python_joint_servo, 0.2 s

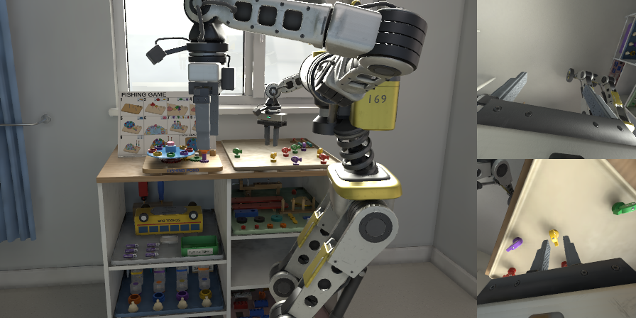R joints 79 121 -102 122 -97 68 -56, 185 -501 846, 0 0 -100, 85 -53 0, 27. L joints 30 105 -16 108 107 -100 13, 309 466 1060, 0 0 -100, 0 -100 0, 110. Torso joints 386. Base. Camera 214 1172 1197, 6 -97 -24, -100 -6 1
right.servo_j([1.372, 2.106, -1.780, 2.122, -1.690, 1.191, -0.979])
right.gripper.move(0.027)
left.servo_j([0.527, 1.839, -0.278, 1.878, 1.875, -1.745, 0.228])
left.gripper.move(0.110)
torso.move(0.386)
base.move(0.000, 0.000, 0.000)

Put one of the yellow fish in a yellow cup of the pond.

right.servo_j([1.359, 2.119, -1.838, 2.111, -1.715, 1.127, -1.121])
left.servo_j([0.527, 1.838, -0.280, 1.878, 1.874, -1.744, 0.228])
torso.move(0.387)
